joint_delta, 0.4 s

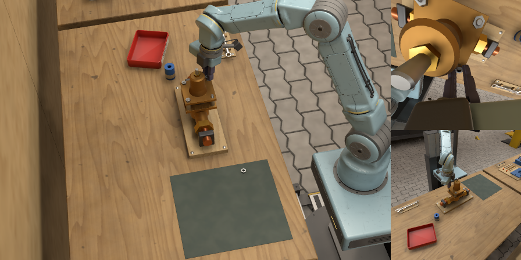R joints 49 23 16 92 -20 75 -87, 478 -284 160, 10 8 -99, 52 -86 -2, 12. Torso joints 426. Base. Camera 693 1013 1480, -8 -64 -77, -98 18 -5

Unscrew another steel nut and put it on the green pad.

R552528575462438572125491 B500500500
